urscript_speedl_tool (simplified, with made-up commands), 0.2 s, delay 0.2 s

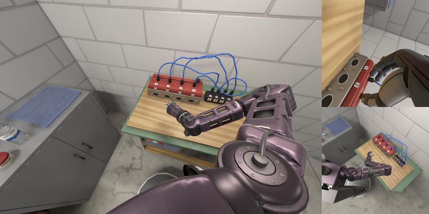R 75 482 374, 23 46 85, -96 -2 27, 31, tips 12 17 105, 20 61 105, 5 61 105, -8 34 55, -18 33 50. Base. Head -25 52. Camera 644, 0 79 61, 100 0 0

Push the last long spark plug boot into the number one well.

speedl(in_tool([0.004, 0.000, 0.005, 0.00, 0.00, 0.00]), a=5)
rq_move(158)
set_thumb([0.000, 0.000, 0.000])
set_index([0.000, 0.000, 0.000])
set_middle([0.000, 0.000, 0.000])
set_ring([0.000, 0.000, 0.000])
set_little([0.000, 0.000, 0.000])
set_base([0.000, 0.000, 0.00])
set_head([0.00, 0.00])
